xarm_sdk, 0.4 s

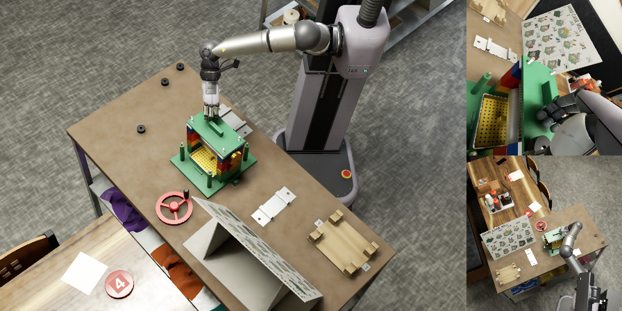R 307 -514 200, -1 0 -100, 100 0 -1, 40, tips 7 9 104, 18 62 105, 3 60 105, -11 63 102. Base. Camera 1411 -586 1646, -54 7 -84, 4 100 6
arm.set_servo_cartesian([306.8, -514.0, 200.5, -179.6, 0.0, 89.9])
arm.set_gripper_position(417)
arm.move_thumb(7.1, 8.9, 104.1)
arm.move_index(17.5, 62.3, 105.2)
arm.move_middle(2.9, 59.8, 104.9)
arm.move_ring(-10.7, 62.9, 102.2)
base.move(0.0, 0.0, 0.0)

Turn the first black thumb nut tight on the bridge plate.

arm.set_servo_cartesian([277.7, -510.1, 200.8, -179.6, -0.2, 90.0])
arm.set_gripper_position(355)
arm.move_thumb(13.1, 15.9, 104.3)
arm.move_index(17.8, 62.4, 105.2)
arm.move_middle(3.3, 61.8, 105.1)
arm.move_ring(-10.6, 62.4, 101.7)
base.move(0.2, 0.3, 0.1)
